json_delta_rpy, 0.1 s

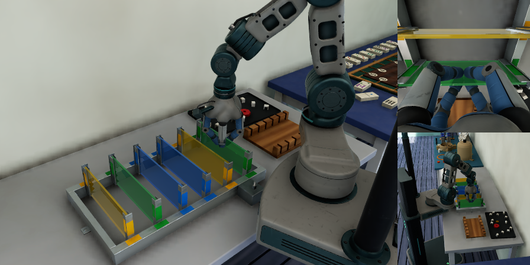R 374 -91 87, 0 -6 -100, 41 -91 6, 7, tips 0 -14 155, 13 0 156, 0 13 156, -13 0 156. Base. Camera 0 741 692, 40 -74 -54, -87 -49 2

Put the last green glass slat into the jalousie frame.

{"arm": {"grip": 0.08, "thumb": {"thumb_x": 0.0, "thumb_y": -2.6, "thumb_z": 0.2}, "index": {"index_x": 2.2, "index_y": 0.0, "index_z": 0.2}, "middle": {"middle_x": 0.0, "middle_y": 2.7, "middle_z": 0.2}, "ring": {"ring_x": -2.6, "ring_y": 0.0, "ring_z": 0.2}}}
